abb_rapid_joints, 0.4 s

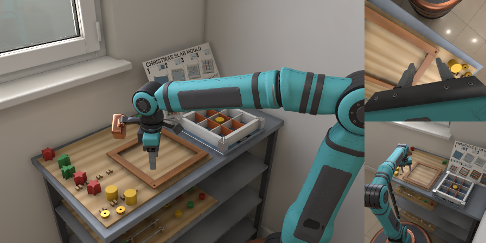R joints 1 -13 118 -1 75 -22, 517 -11 105, 0 -1 -100, -36 93 -1, 54. Camera 114 743 753, 32 -80 -51, -93 -38 1
MoveAbsJ [1.0,-12.6,117.9,-0.7,74.8,-21.7], vmax, fine, tool0;
g_MoveTo 53.7;

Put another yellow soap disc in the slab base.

MoveAbsJ [-11.0,-9.1,115.7,-0.4,73.3,-17.9], vmax, fine, tool0;
